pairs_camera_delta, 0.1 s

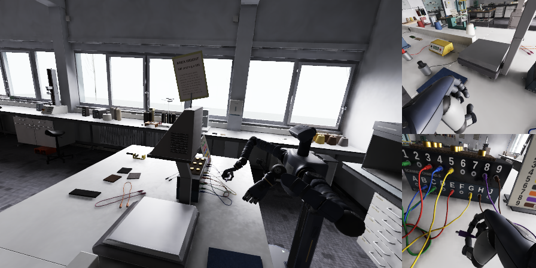R 216 403 1431, -23 95 -21, -93 -15 33, 1, tips 18 34 106, 20 57 108, 7 43 65, -10 41 57, -21 40 52. L 245 345 905, -32 73 61, 74 -21 64, 7, tips 17 -32 107, 18 -63 108, 6 -44 74, -10 -40 66, -22 -39 59. Base. Camera 761, 7 -97 -25

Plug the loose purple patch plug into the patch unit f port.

R: position x=-3 y=-4 z=-4 rotation rx=-0.7 ry=+9.3 rz=+1.9 grip=-1 thumb thumb_x=+1 thumb_y=+8 thumb_z=-3 index index_x=+1 index_y=-8 index_z=-4 middle middle_x=+0 middle_y=+1 middle_z=-2 ring ring_x=-1 ring_y=+1 ring_z=-1 little little_x=+0 little_y=+0 little_z=+0 | L: position x=+0 y=+0 z=+0 grip=+1 thumb thumb_x=+0 thumb_y=+0 thumb_z=+0 index index_x=+0 index_y=+0 index_z=+0 middle middle_x=+0 middle_y=+0 middle_z=+0 ring ring_x=+0 ring_y=+0 ring_z=+1 little little_x=+0 little_y=+0 little_z=+0 | base forward=+0 left=+0 turn_left=+0.0
